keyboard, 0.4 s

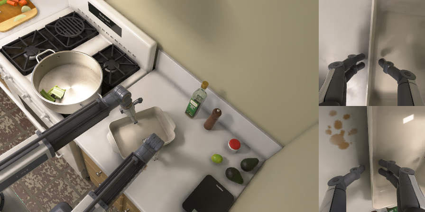R 126 1235 504, 3 96 27, -47 -22 86, 30, tips 0 -24 145, 12 23 147, -12 22 147. L 29 1238 682, 24 97 6, 48 -7 -88, 31, tips 0 24 145, 12 -24 146, -12 -24 147. Camera 1272, 12 84 52, 99 -14 0

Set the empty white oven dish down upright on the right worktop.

R> r15 s2 z25 thumb 0 -15 -1 index 0 15 0 middle 0 15 0 L> a2 r15 z25 thumb 0 16 0 index 0 -15 0 middle 0 -15 0
